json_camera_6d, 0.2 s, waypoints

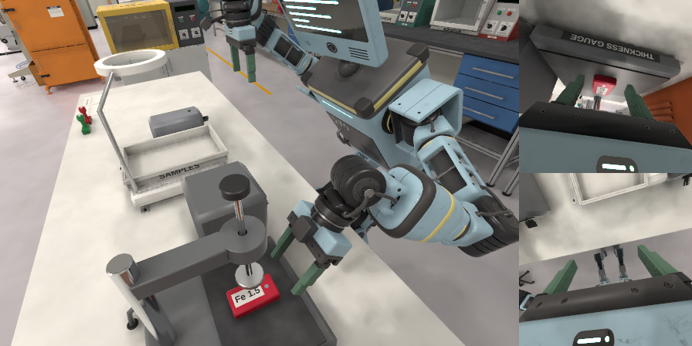R -45 -291 782, 7 79 61, -40 -53 74, 110. L 53 180 507, -51 81 31, 40 53 -75, 73. Camera 537, -7 -79 -61
{"right": {"position": [-0.045, -0.291, 0.782], "rotation": [-0.912, 0.299, -0.281, -0.404, -0.532, 0.744], "gripper": 0.110}, "left": {"position": [0.053, 0.180, 0.507], "rotation": [0.766, 0.256, 0.590, 0.396, 0.535, -0.746], "gripper": 0.073}}

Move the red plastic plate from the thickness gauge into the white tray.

{"right": {"position": [-0.045, -0.291, 0.782], "rotation": [-0.911, 0.300, -0.282, -0.405, -0.531, 0.744], "gripper": 0.110}, "left": {"position": [0.026, 0.199, 0.504], "rotation": [0.763, 0.261, 0.592, 0.398, 0.532, -0.747], "gripper": 0.073}}
